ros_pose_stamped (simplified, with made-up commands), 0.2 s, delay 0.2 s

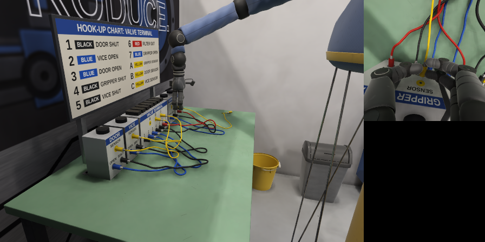R 648 -584 941, -1 -1 -100, 20 98 -1, 4, tips 0 -15 159, 15 12 160, -15 11 161. Base. Camera 673 595 1287, -3 -94 -33, -100 3 0
pose: {position: {x: 0.6476, y: -0.5843, z: 0.9406}, orientation: {x: -0.099, y: -0.995, z: 0.003, w: 0.005}}
gripper: {position: 0.0037}
thumb: {thumb_x: 0.0000, thumb_y: -0.0146, thumb_z: 0.1586}
index: {index_x: 0.0152, index_y: 0.0117, index_z: 0.1598}
middle: {middle_x: -0.0152, middle_y: 0.0114, middle_z: 0.1614}
base: {forward: 0.0000, left: 0.0000, turn_left: 0.000}

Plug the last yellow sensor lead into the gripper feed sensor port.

pose: {position: {x: 0.6566, y: -0.5868, z: 0.9406}, orientation: {x: -0.100, y: -0.995, z: 0.003, w: 0.015}}
gripper: {position: 0.0000}
thumb: {thumb_x: 0.0000, thumb_y: 0.0013, thumb_z: 0.1491}
index: {index_x: 0.0152, index_y: -0.0005, index_z: 0.1533}
middle: {middle_x: -0.0152, middle_y: -0.0038, middle_z: 0.1529}
